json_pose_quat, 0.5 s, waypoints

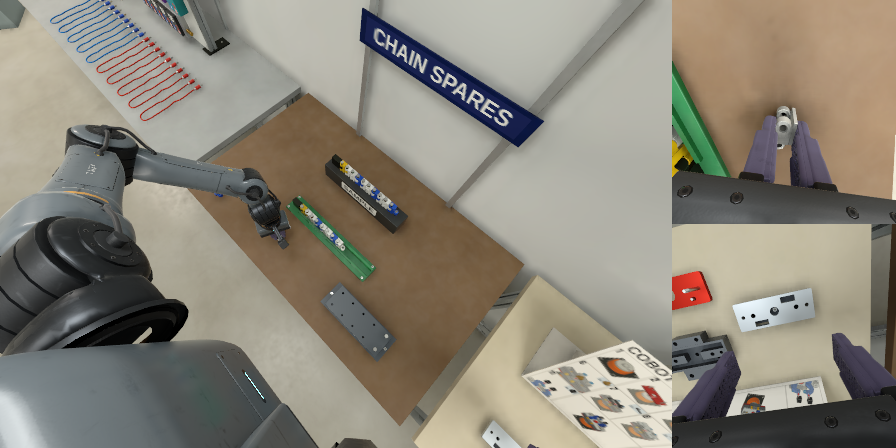R 340 -486 187, 0 0 -100, 0 100 0, 94. L 265 399 39, 0 0 -100, -92 39 0, 18. Base. Head 47 69. Camera 198 41 921, 25 27 -93, 73 -68 0
{"right": {"position": [0.340, -0.486, 0.187], "rotation": [0.000, 0.000, 1.000, 0.000], "gripper": 0.094}, "left": {"position": [0.265, 0.399, 0.039], "rotation": [0.001, -0.553, 0.833, 0.001], "gripper": 0.018}, "base": [0.000, 0.000, 0.000], "head": [0.818, 1.199]}

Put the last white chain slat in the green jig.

{"right": {"position": [0.340, -0.486, 0.186]}, "left": {"position": [0.291, 0.355, 0.090], "rotation": [0.001, -0.306, 0.952, 0.001], "gripper": 0.000}}
